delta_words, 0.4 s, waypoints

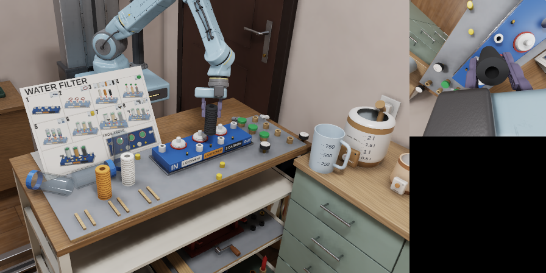R 74 603 1173, 1 91 -42, -100 1 -1, 40. Base. Camera 1584, 3 51 86, 100 -5 0

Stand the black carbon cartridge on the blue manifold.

R right 35 up 8 away 97 ccw 5 close 9
